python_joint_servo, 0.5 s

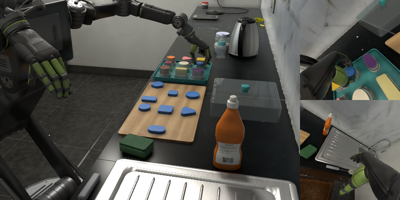R joints 76 67 -40 114 75 -99 37, 452 -329 290, 0 0 -100, 100 0 0, 96, tips 15 -12 123, 21 106 124, 4 106 125, -13 107 122, -28 104 102. L joints 63 87 -74 78 85 -42 10, 460 616 60, 0 0 -100, -96 -27 0, 28, tips 15 -26 124, 23 -67 125, 6 -71 126, -10 -43 56, -22 -42 51. Torso joints 389. Base. Camera 1033 -844 602, -46 78 -43, 87 50 -1
right.servo_j([1.333, 1.170, -0.698, 1.986, 1.302, -1.719, 0.654])
right.gripper.move(0.096)
right.move_thumb(0.015, -0.012, 0.123)
right.move_index(0.021, 0.106, 0.124)
right.move_middle(0.004, 0.106, 0.125)
right.move_ring(-0.013, 0.107, 0.122)
right.move_little(-0.028, 0.104, 0.102)
left.servo_j([1.095, 1.518, -1.298, 1.361, 1.481, -0.728, 0.169])
left.gripper.move(0.028)
left.move_thumb(0.015, -0.026, 0.124)
left.move_index(0.023, -0.067, 0.125)
left.move_middle(0.006, -0.071, 0.126)
left.move_ring(-0.010, -0.043, 0.056)
left.move_little(-0.022, -0.042, 0.051)
torso.move(0.389)
base.move(0.000, 0.000, 0.000)

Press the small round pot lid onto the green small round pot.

right.servo_j([1.334, 1.167, -0.699, 1.985, 1.300, -1.721, 0.654])
left.servo_j([1.070, 1.505, -1.313, 1.344, 1.487, -0.688, 0.167])
left.gripper.move(0.013)
left.move_thumb(0.017, -0.047, 0.117)
left.move_index(0.022, -0.059, 0.123)
left.move_middle(0.005, -0.057, 0.120)
left.move_little(-0.021, -0.041, 0.051)
